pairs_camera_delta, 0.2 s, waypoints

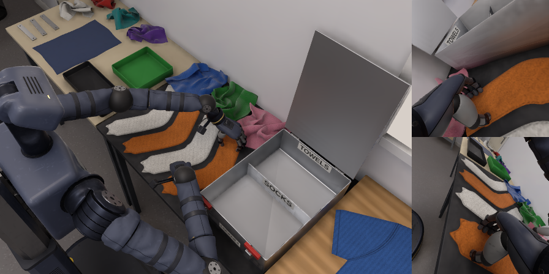R -105 170 1446, 2 60 80, -25 -77 59, 49, tips 15 14 124, 21 79 125, 4 79 125, -12 80 122, -28 82 110. L 97 36 1545, 2 61 79, -94 -26 22, 50, tips 15 -14 124, 21 -79 125, 4 -79 125, -12 -80 122, -28 -82 109. Base. Camera 2062, -1 -61 -79

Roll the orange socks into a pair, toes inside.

R: position x=+0 y=+2 z=+2 rotation rx=-0.3 ry=+0.1 rz=-0.1 grip=-1 thumb thumb_x=+0 thumb_y=+0 thumb_z=+0 index index_x=+0 index_y=+1 index_z=-1 middle middle_x=+0 middle_y=+0 middle_z=+0 ring ring_x=+0 ring_y=+0 ring_z=+0 | L: position x=-1 y=+2 z=+3 rotation rx=-0.1 ry=-0.5 rz=+0.2 grip=+1 thumb thumb_x=+0 thumb_y=+0 thumb_z=+1 index index_x=+0 index_y=-1 index_z=+0 middle middle_x=+0 middle_y=+0 middle_z=+0 ring ring_x=+0 ring_y=+0 ring_z=+0 little little_x=+0 little_y=+0 little_z=+0 | base forward=+0 left=+0 turn_left=+0.0
